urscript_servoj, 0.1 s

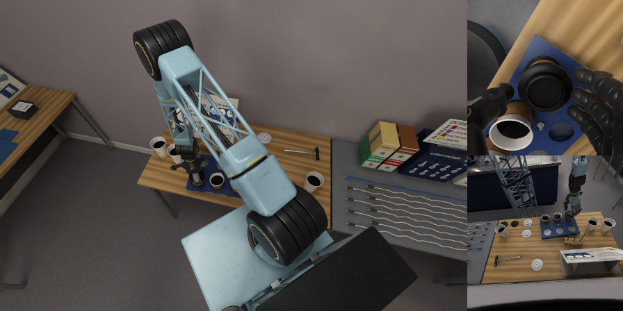R joints -8 63 1 116 41 -2 -23, 580 80 126, 4 0 -100, 98 -17 4, 79, tips 0 -56 177, 30 45 178, 0 47 178, -30 45 178. Torso joints 839. Base. Camera 1 169 1176, 47 -26 -84, -49 -87 0
servoj([-0.1456, 1.1072, 0.0134, 2.0208, 0.7188, -0.0317, -0.3957])
rq_move(123)
set_thumb([0.000, -0.056, 0.177])
set_index([0.030, 0.045, 0.178])
set_middle([0.000, 0.047, 0.178])
set_ring([-0.030, 0.045, 0.178])
set_torso([0.839])
set_base([0.000, 0.000, 0.0000])

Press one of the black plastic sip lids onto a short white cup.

servoj([-0.1619, 1.0535, -0.0035, 2.0566, 0.7207, -0.0110, -0.3887])
rq_move(135)
set_thumb([0.000, -0.049, 0.176])
set_middle([0.000, 0.046, 0.178])
set_ring([-0.030, 0.046, 0.178])
set_base([0.000, 0.000, -0.0005])
